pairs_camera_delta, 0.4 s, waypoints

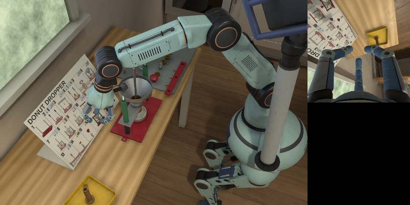R -202 51 1023, -27 67 69, 11 73 -67, 34, tips 0 -25 146, 21 13 146, -22 13 147. Base. Camera 1120, 0 -64 -77

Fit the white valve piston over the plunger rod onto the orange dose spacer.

position x=+33 y=-135 z=+51 rotation rx=+0.2 ry=+6.6 rz=+2.6 grip=+1 thumb thumb_x=+0 thumb_y=+1 thumb_z=+0 index index_x=+0 index_y=+0 index_z=+0 middle middle_x=+0 middle_y=+0 middle_z=+0
